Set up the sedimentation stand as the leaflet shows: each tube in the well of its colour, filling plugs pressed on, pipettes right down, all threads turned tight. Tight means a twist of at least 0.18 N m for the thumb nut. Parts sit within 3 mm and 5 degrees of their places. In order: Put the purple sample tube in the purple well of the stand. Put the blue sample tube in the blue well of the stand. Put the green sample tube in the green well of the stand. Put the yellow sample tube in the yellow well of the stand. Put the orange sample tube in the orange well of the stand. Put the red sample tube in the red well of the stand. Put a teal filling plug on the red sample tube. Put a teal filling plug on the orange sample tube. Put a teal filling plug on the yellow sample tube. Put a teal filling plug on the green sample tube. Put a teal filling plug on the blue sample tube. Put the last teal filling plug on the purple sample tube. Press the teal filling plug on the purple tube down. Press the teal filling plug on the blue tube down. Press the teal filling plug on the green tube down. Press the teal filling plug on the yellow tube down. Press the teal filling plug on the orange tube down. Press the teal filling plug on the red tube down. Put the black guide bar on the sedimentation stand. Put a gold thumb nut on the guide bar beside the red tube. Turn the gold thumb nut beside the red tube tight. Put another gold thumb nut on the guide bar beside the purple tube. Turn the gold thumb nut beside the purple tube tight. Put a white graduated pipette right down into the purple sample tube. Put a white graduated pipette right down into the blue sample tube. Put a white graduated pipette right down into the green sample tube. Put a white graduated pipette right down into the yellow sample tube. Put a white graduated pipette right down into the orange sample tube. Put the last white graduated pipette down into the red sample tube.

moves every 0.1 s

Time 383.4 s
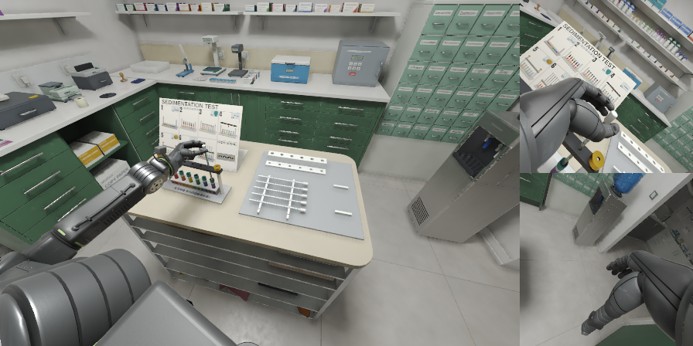C542 R621571262500600500587500550080t513490603i518589604m503590605r489590602l476588586e604511175 L452591384588516545546499411020t513477604i520444606m505444606r492466552l483468548e392590276 E531542

L499498498r500500503l500499502
L495495497r500500502l500500501
L491491494r500500502l500500501
L488481492l500500501
L491473490500501501500
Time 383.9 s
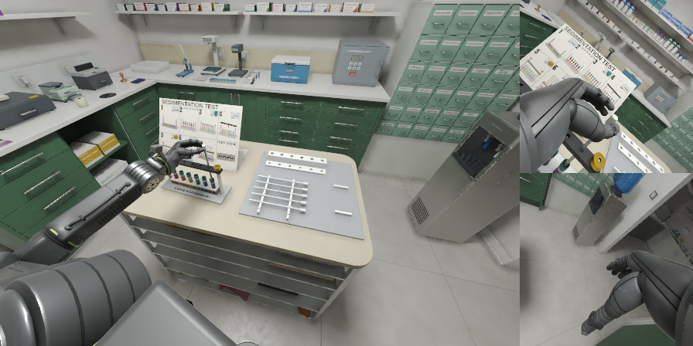C542 R621571262500600500587500550080t513490603i518589604m503590605r489590602l476588586e604511175 L450589383588516545546499411021t513477604i520444606m505444606r492466555l482468550e391588275 E531542

L510470488498503505500
L531474487497506510500
L547484486495508515500
L553493486495509519500
L552501487495509521500
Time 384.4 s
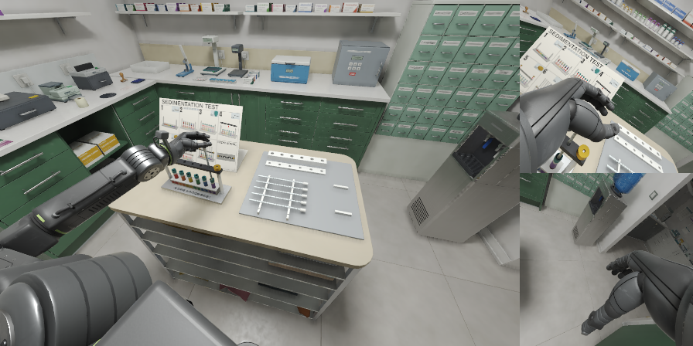C542 R621571262500600500587500550080t513490603i518589604m503590605r489590602l476588586e604511176 L461581378588530538539501408021t513477604i520444606m505444606r492466555l482468550e388580280 E531542

L548506488495510522500e502463537
L545510489496510522500e504453540
L544514489496510521500e508453541
L541516490497509520500e512459540
L538516491498508518500e515467537
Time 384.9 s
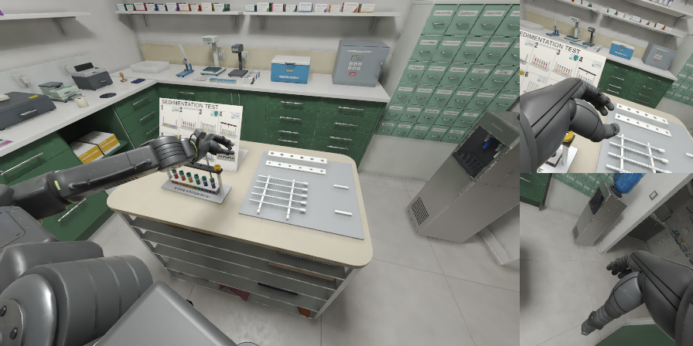C542 R621571262500600500587499550080t513490603i518589604m503590605r489590602l476588586e604511175 L479586374579557524526505404021t513477604i520444606m505444606r492466555l482468550e390564295 E531542

L531514492499506515500e516476531
L524511493499505511500e515483526
L514507495499503507500e510489516
L507503497
hold
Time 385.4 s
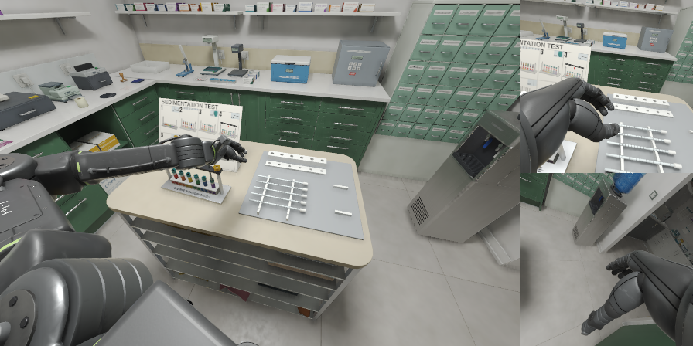C542 R621571262500600500587500550080t513490603i518589604m503590605r489590602l476588586e604511175 L487591372570568519519507402021t513477604i520444606m505444606r492466555l482468550e395557304 E531542

hold
hold
R500500499 L500500499
R500505499e500506500 L500504499e500505501
R500513499e500514500 L500512499e500513500
R499522499e501523500 L499522499e500521500
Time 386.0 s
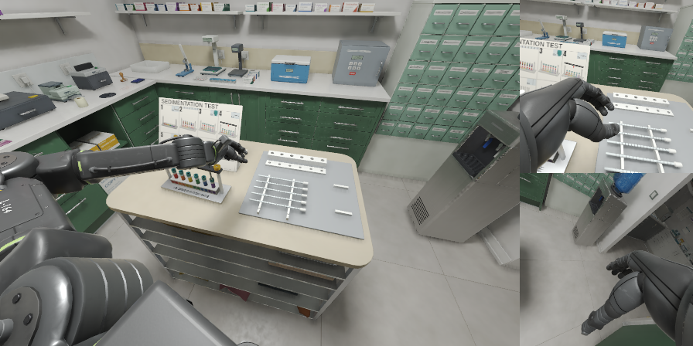C542 R621571262500600500587500550080t513490603i518589604m503590605r489590602l476588586e604511175 L488591372570569518519507402021t513477604i520444606m505444606r492466555l482468550e395556305 E531542

R499529499e502528501 L500530499e501526501
R500532499e502529501 L500533499e501528501
R500532499e501529501 L500531499e501528501
R500528498e500528500 L499527499e500528500
R500520498e498525499 L499520498e500527499
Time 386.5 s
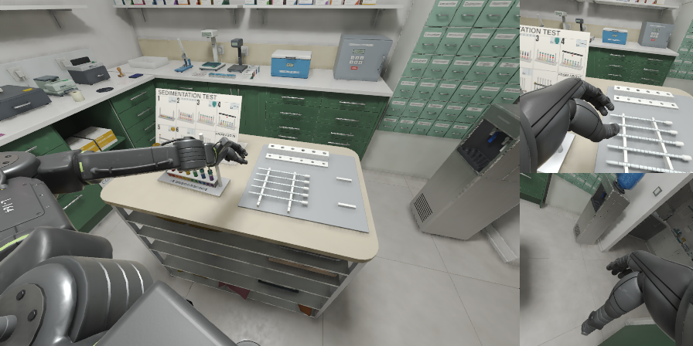C542 R621572262500600500587500550080t513490603i518589604m503590605r489590602l476588586e605511175 L488593372570569518519507402021t513477604i520444606m505444606r492466555l482468550e395556305 E531542

hold
R499504499
R499501499
hold
hold
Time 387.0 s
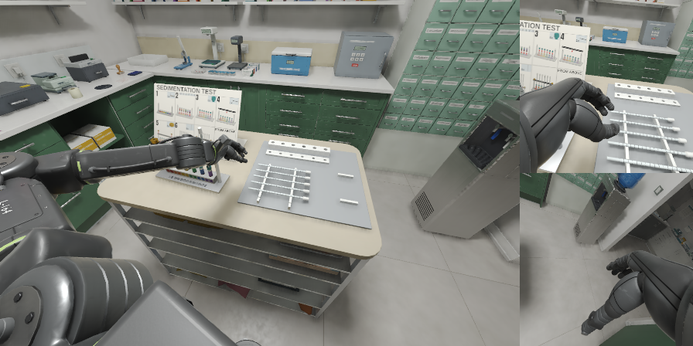C542 R621570262500600500587500550080t513490603i518589604m503590605r489590602l476588586e604511175 L488591371570569518519507402021t513477604i520444606m505444606r492466555l482468550e395556304 E531542

L506501498500501503500
L512503497500502507500
L521506495500504511500
L528508493500505514500
L536511491501507518500
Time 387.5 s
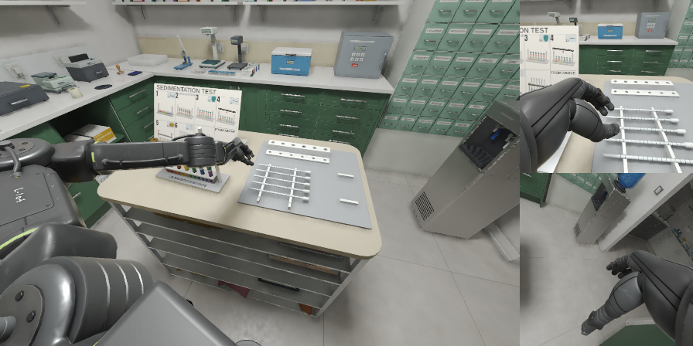C542 R621571262500600500587499550080t513490603i518589604m503590605r489590602l476588586e604511175 L494593370562577516514508401021t513477604i520444606m505444606r492466555l482468550e400553310 E531542

L542513490501508521500
L545514489501508522500
L547514488502508523500
L547514488503508523500
L548514487504508523500e569478533
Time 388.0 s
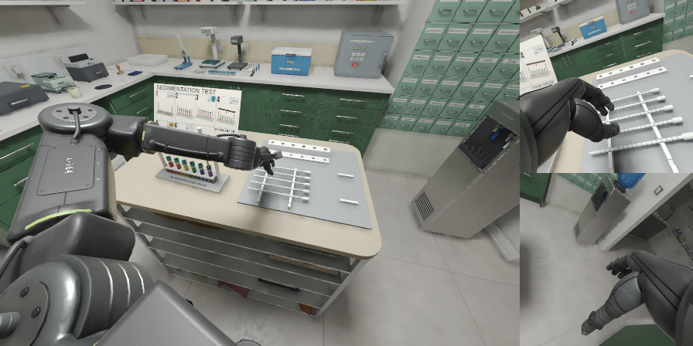C542 R620571262500600500587500550080t513490603i518589604m503590605r489590602l476588586e604511175 L511600366538592512500513401021t513477604i520444606m505444606r492466555l482468550e419545326 E531542

L548514487504508523500
L549515487505508523500
L548516487505507523500
L548517487506507523500e580492511
L547520487507507522500e580496505
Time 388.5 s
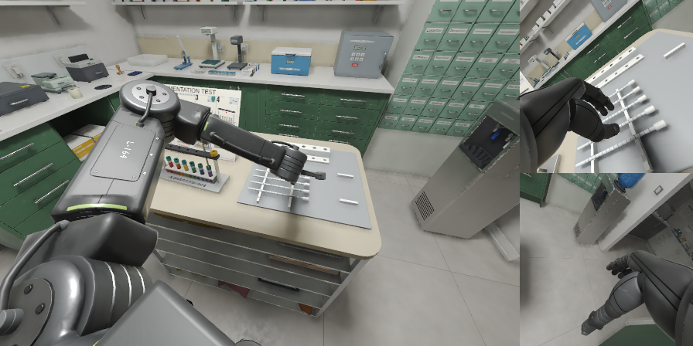C542 R620571262500600500587500550080t513490603i518589604m503590605r489590602l476588586e604511175 L528606362511598515486517402021t513477604i520444606m505444606r492466555l482468550e449539335 E531542

L543524488507506520500e576503500
L534528490506505515500e561511498
L524529493505503510500e546515497
L513526495503502506500
L505521497
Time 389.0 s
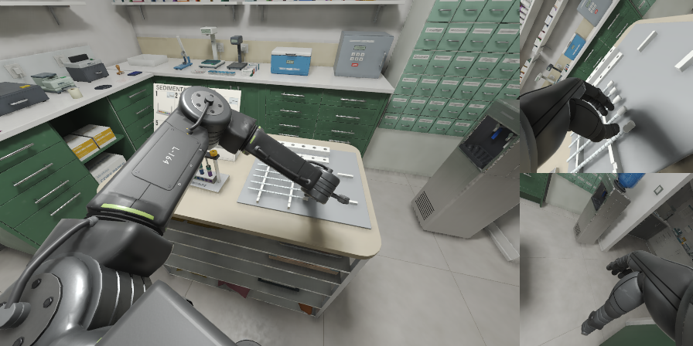C542 R620571262500600500587500550080t513490603i518589604m503590605r489590602l476588586e603511175 L541617359491597523476520405021t513477604i520444606m505444606r492466555l482468550e472541335 E531542

L501513499
hold
hold
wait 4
L498499500
hold
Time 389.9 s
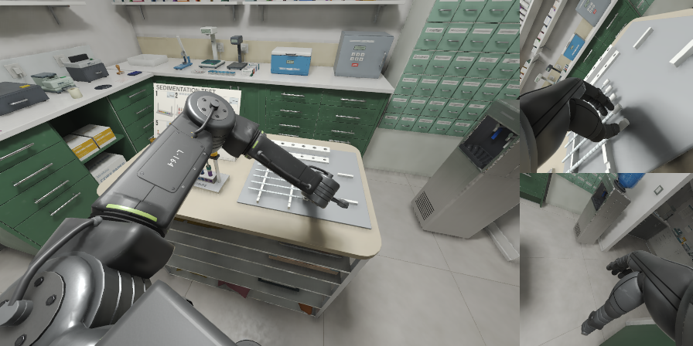C542 R620570262500600500587500550080t513490603i518589604m503590605r489590602l476588586e603511175 L541620359491597523476520405021t513477604i520444606m505444606r492466555l482468550e474544335 E531542

hold
L498500500
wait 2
L499503498
L499507497
L499512496
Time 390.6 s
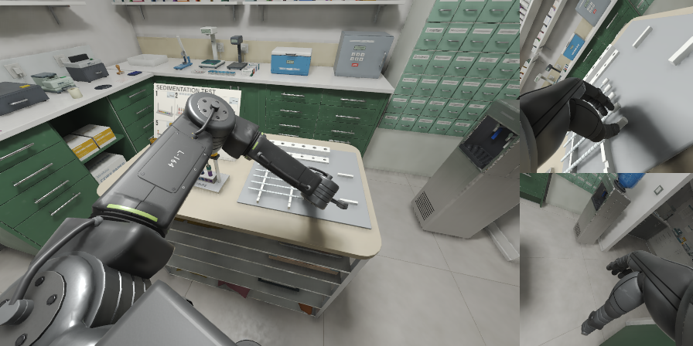C542 R620570262500600500587500550080t513490603i518589604m503590605r489590602l476588586e603511175 L541621359491597523476520405021t513477604i520444606m505444606r492466555l482468550e474544335 E531542

L499515497
L499514498
L499510499
L499506499
L499502499500500499500
